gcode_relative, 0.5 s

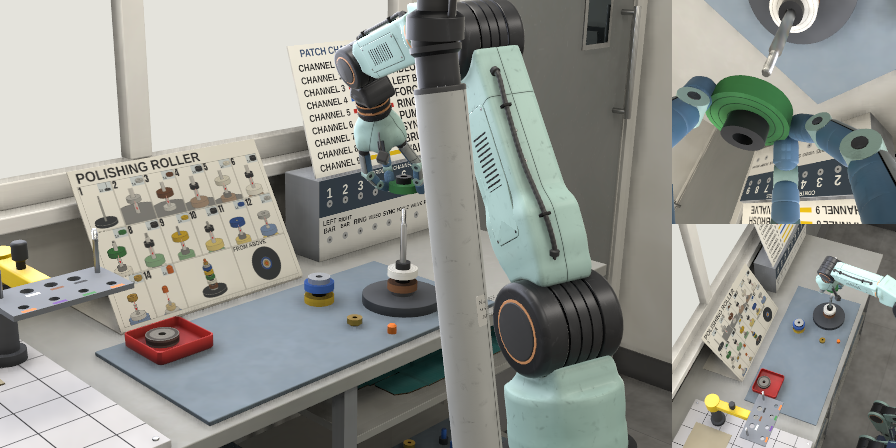R 513 -232 1040, 15 -40 -91, 94 35 0, 37, tips 0 -58 151, 8 6 148, -9 7 148. Base. Camera -673 877 1457, 74 -61 -29, -64 -77 0

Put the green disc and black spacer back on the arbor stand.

G91 G1 X0.0 Y-0.4 Z-19.8 A0.0 B0.0 C0.0 S22.0
